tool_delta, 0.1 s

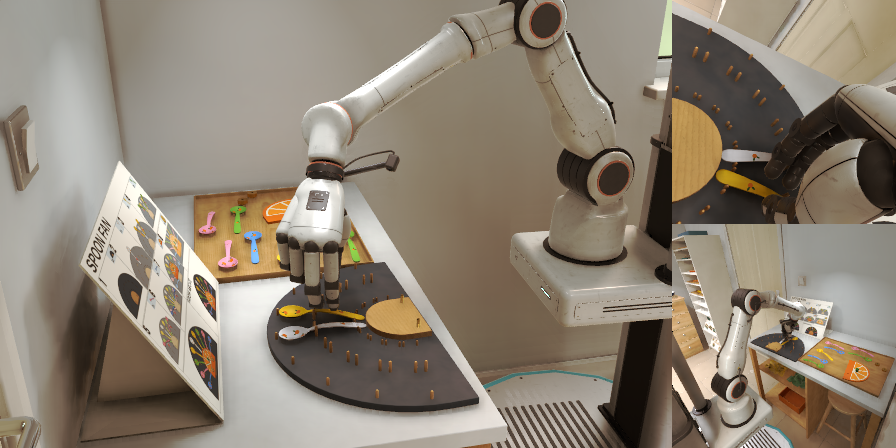R -25 569 1029, 0 100 0, -22 0 -98, 16, tips 21 48 176, 34 85 178, 9 85 178, -14 57 92, -31 56 82. Base. Camera 627, -1 39 92, 100 2 0

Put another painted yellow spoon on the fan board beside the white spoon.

R487478485500500516504t500498500i499501500m500501500r500500502l501500501 B500500500
